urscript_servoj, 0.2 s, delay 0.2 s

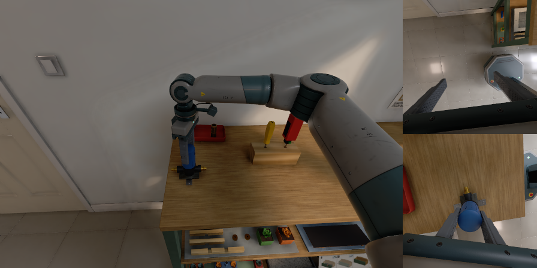R joints 99 16 -93 94 -81 89 9, 595 -6 98, 0 0 -100, -93 37 0, 51. L joints 19 120 2 121 126 -94 28, 342 478 287, 0 0 -100, 0 -100 0, 128. Torso joints 630. Base. Head -6 36. Camera 141 -7 522, 81 -9 -58, -10 -99 0
servoj([1.7332, 0.2846, -1.6295, 1.6347, -1.4160, 1.5462, 0.1566]) # right
rq_move(153) # right
servoj([0.3313, 2.0869, 0.0433, 2.1204, 2.1985, -1.6338, 0.4932]) # left
rq_move(0) # left
set_torso([0.630])
set_base([0.000, 0.000, 0.0000])
set_head([-0.1047, 0.6198])

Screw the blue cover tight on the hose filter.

servoj([1.7760, 0.2812, -1.6933, 1.6367, -1.3784, 1.4914, 1.1331]) # right
rq_move(173) # right
set_head([-0.1018, 0.6198])
